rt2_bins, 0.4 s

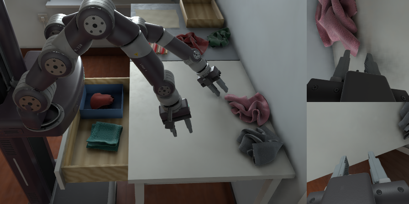R 524 -195 276, 33 0 -94, 94 0 33, 45. L 758 138 169, 68 -24 -70, -66 23 -72, 34. Base. Camera 377 -855 1015, 5 74 -67, 100 -4 2

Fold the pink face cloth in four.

0 128 128 128 128 128 128 133 129 128 123 128 128 128 163 128 128 128
